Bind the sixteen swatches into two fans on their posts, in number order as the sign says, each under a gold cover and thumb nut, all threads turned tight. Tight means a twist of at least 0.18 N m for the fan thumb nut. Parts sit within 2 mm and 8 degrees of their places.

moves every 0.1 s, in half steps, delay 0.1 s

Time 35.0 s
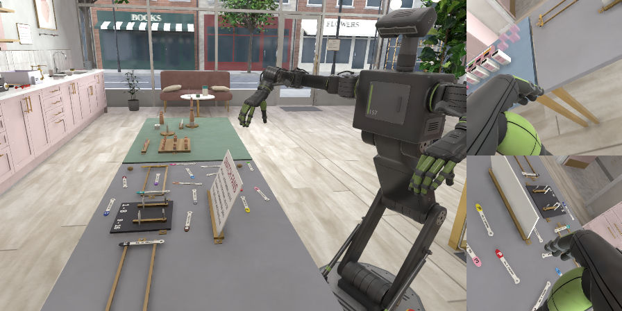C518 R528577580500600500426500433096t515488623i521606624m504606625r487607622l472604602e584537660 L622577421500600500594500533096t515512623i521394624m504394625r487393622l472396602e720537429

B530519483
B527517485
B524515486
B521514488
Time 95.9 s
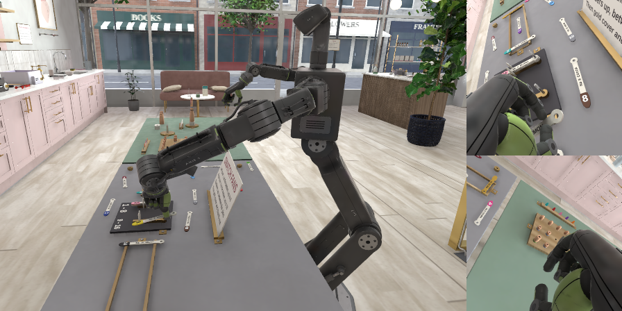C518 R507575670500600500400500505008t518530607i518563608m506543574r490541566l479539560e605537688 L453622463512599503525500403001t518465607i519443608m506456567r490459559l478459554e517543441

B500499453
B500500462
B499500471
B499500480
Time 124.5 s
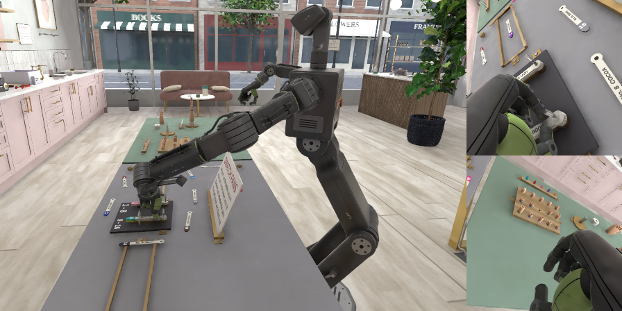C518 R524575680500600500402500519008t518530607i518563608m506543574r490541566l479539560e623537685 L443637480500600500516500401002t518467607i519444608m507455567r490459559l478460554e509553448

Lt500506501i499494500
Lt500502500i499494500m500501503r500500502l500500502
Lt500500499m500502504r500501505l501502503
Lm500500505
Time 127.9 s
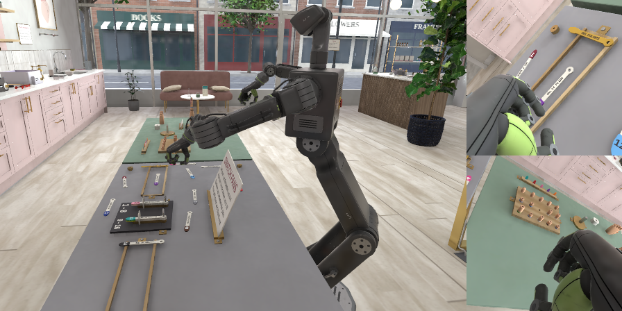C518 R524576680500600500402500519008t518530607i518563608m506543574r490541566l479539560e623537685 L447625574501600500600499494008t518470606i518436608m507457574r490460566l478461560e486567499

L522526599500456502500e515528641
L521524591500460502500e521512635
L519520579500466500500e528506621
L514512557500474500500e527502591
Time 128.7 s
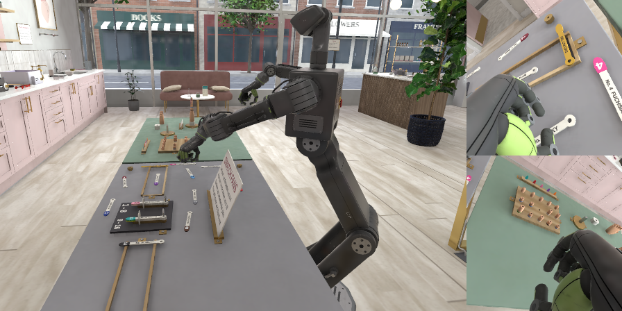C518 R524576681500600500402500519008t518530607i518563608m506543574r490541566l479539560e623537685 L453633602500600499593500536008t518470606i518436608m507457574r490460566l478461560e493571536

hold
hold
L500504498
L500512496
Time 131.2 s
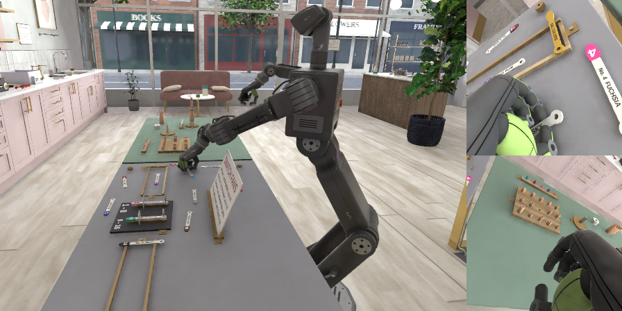C518 R524576680500600500402500519008t518530607i518563608m506543574r490541566l479539560e623537685 L452643601500600500593500536001t518466606i519443607m507456569r491460561l479461555e496576537

hold
L502498498m500499498r499499499l500499499
L502494498
L502486498
L500476496
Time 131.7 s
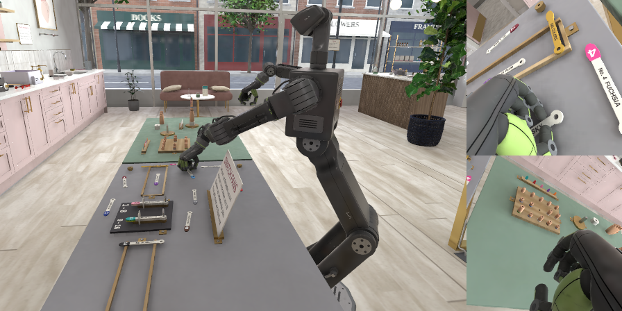C518 R524576681500600500402500519008t518530607i518563608m506543574r490541566l479539560e623537685 L452643601500600500593499536001t517466606i518443608m507455567r490459560l478460554e496576537

L500462488500502500500i500503499
L501452480500508500500e475480469
L499448462500516500500e466476441
L496448440500524500500
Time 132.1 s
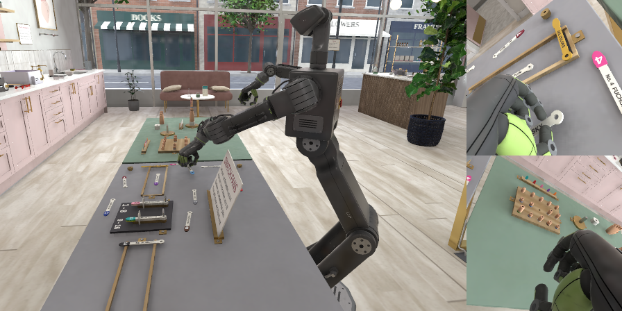C518 R524576681500600500402500519008t518530607i518563608m506543574r490541566l479539560e623537685 L452635599500600500595500532001t517466606i518443608m507455567r490459560l478460554e490572529

L495452418500534500500
L494452404500540500500
L494458398500544500500e485466363
L496460396500544500500e497458360
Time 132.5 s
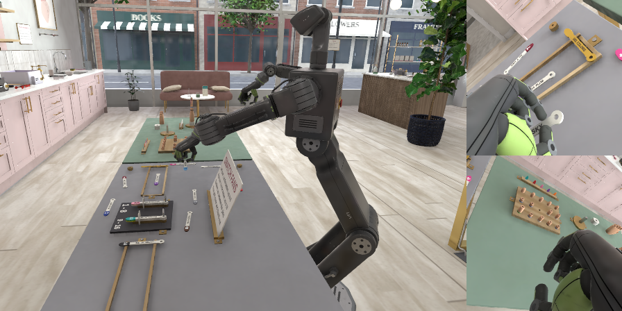C518 R524575680500600500402500519008t518530607i518563608m506543574r490541566l479539560e623537685 L451625581500600500600500507001t517466606i518443608m507455567r490459560l478460554e485566502

L496466396500544498500
L494474394500544498500
L494484390500544500500
L494492388500544500500
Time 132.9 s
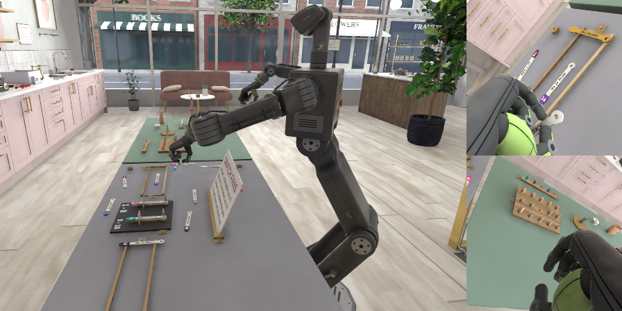C518 R524576680500600500402500519008t518530607i518563608m506543574r490541566l479539560e623537685 L449619559500600500596500474001t517466606i518443608m507455567r490459560l478460554e490558473

L494498388500544498500
L494498390500544498500
L494500392500544500500
L494498392500544500500
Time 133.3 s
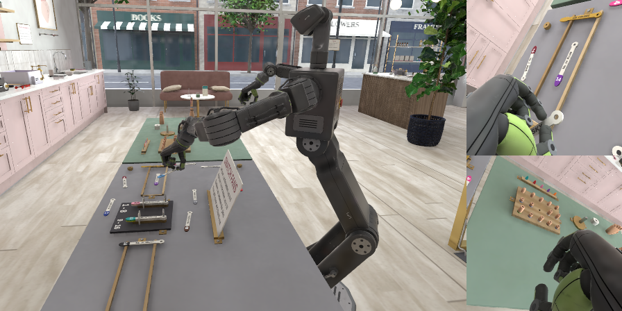C518 R524575680500600500402500519008t518530607i518563608m506543574r490541566l479539560e623537685 L448618535501600500583499444001t517466606i518443608m507455567r490459560l478460554e503550452

L496498396500542500500
L496498404500540500500
L493498408500538500500
L495498410502538496500
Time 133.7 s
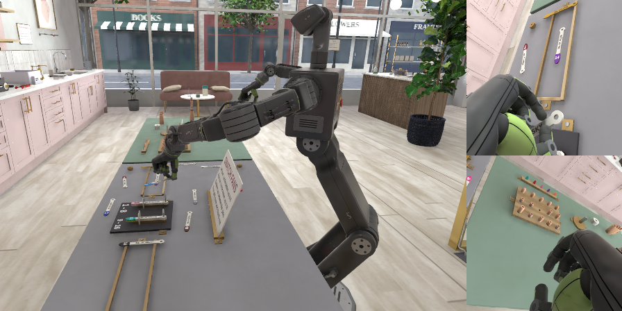C518 R524575680500600500402500519008t518530607i518563608m506543574r490541566l479539560e623537685 L446618513500600500563500422001t517466606i518443608m507455567r490459560l478460554e513545443

L495498408502540494500
L495500406504542494500
L496504402504544492500
L497510416504542492500
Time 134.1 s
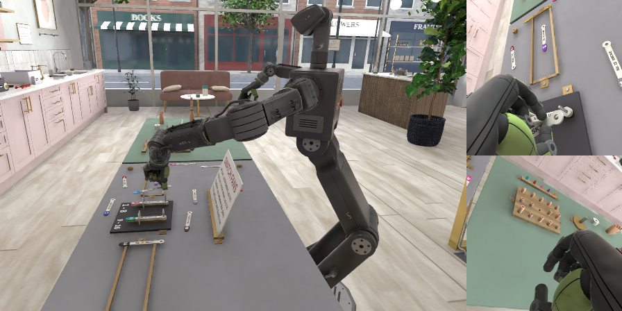C518 R524575680500600500402500519008t518530607i518563608m506543574r490541566l479539560e623537685 L445619492504600501538499408001t517466606i518443608m507455567r490459560l478460554e514545442

L496516436502536494500e467514525
L497520460500526494500i501504498
L499518480500518492500
L502512494500510494500
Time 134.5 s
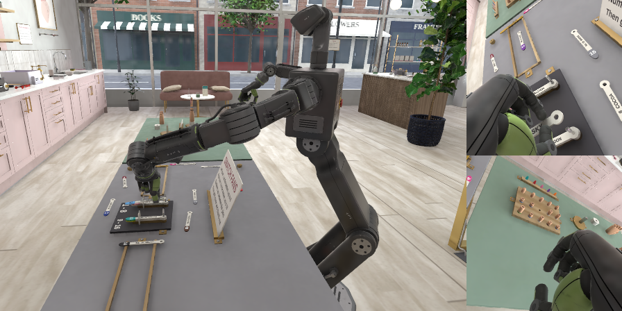C518 R524575680500600500402500519008t518530607i518563608m506543574r490541566l479539560e623537685 L444623480510599502515500401001t517466606i519443608m507455567r490459560l478460554e508549448

L502502498
hold
hold
hold
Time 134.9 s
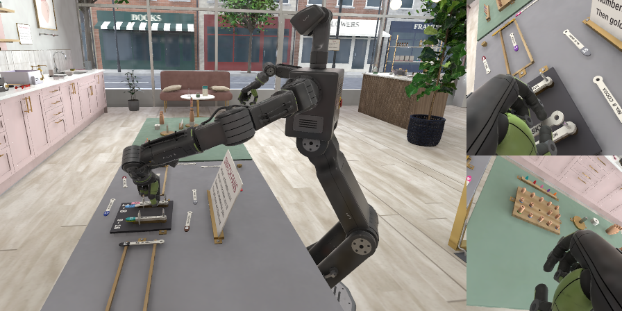C518 R524575680500600500402500519008t518530607i518563608m506543574r490541566l479539560e623537685 L444624480512599502513500401001t517466606i519443608m507455567r490459560l478460554e507549448

hold
L500502502500498500500
L500508502500496500500
L500514502500496500500
L500518502500496500500
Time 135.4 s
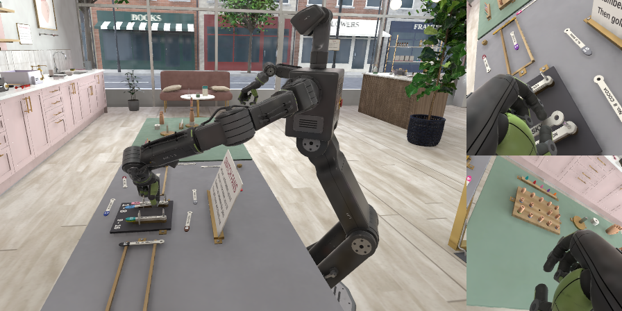C518 R524575680500600500402500519008t518530607i518563608m506543574r490541566l479539560e623537685 L444625480512599502515500401001t517466606i519443608m507455567r490459560l478460554e507550449

L500518502
L502516500500498502500
L502516500500498504500
L502516500500500506500
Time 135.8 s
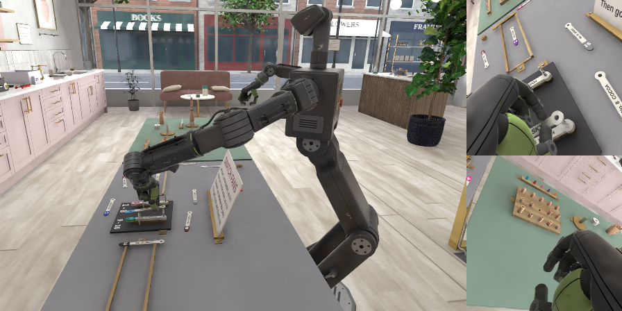C518 R524575680500600500402500519008t518530607i518563608m506543574r490541566l479539560e623537685 L444630480512599502516500401001t517466606i519443608m507455567r490459560l478460554e506552449

L502516500498500512500
L504518500497500516500
L504520500497500514500
L502518500498500510500
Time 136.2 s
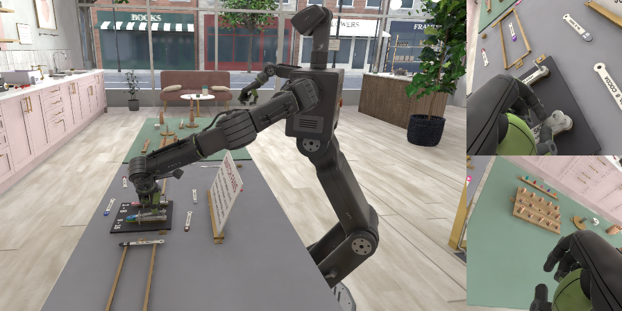C518 R524575680500600500402500519008t518530607i518563608m506543574r490541566l479539560e623537685 L444634480503600501517500401002t518466607i519444608m507455567r490459560l478460554e509552447

L502512500
L502506500t500498499i500502498
Lt500499500i500501500
Lt500501500i500499500
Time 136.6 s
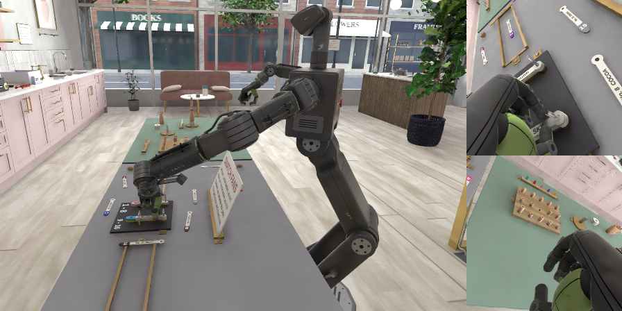C518 R524575680500600500402500519008t518530607i518563608m506543574r490541566l479539560e623537685 L444637480500600500517500401002t517466607i519443608m507455567r490459560l478460554e509553447

Lt500504501i500497500
Lt500506501i500495500
Lt500502500i499494500m500501503r500500502l500500502
Lt500500499m500501505r500502503l500501504
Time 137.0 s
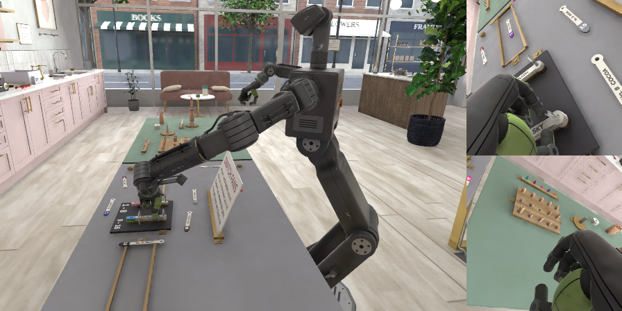C518 R524575680500600500402500519008t518530607i518563608m506543574r490541566l479539560e623537685 L443637480500600500517500401009t517471607i518438608m507456567r490459560l478460554e509553447

Lm499500505r500502503
Lm499500504r500501503l501501503
hold
Lm500500502
Lr500499501l500500501
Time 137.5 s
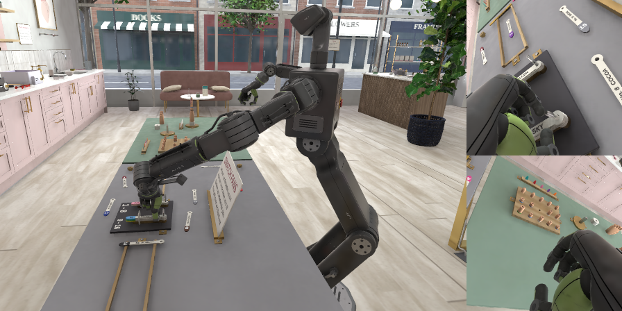C518 R524575680500600500402500519008t518530607i518563608m506543574r490541566l479539560e623537685 L444637480500600500517500401009t517470606i518436608m506457574r490460565l478461559e509553447

Lr500499501
L502496500r500499501
L502490500r500500501
L502480500
L502466500
L502452500
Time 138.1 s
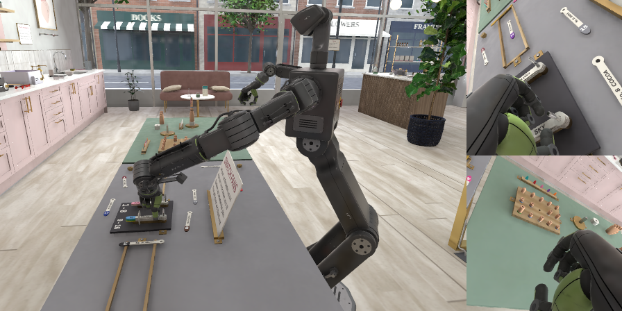C518 R524575680500600500402500519008t518530607i518563608m506543574r490541566l479539560e623537685 L444634480500600500517500401009t517470606i518436608m506456574r490460566l478461560e510551446

L502446500
L502450500
L502460500
L502474500
